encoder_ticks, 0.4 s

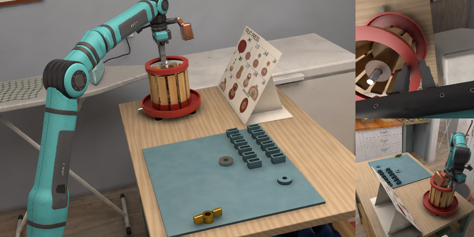R joints -51 21 62 0 97 44, 560 620 204, 0 0 -100, -12 99 0, 20. Base. Camera 486 -1266 820, 5 90 -43, 99 -11 -11
1465,2285,2755,2046,3149,2552,20,0,0,2048

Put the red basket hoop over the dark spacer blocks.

1464,2285,2759,2042,3148,2552,0,0,0,2048
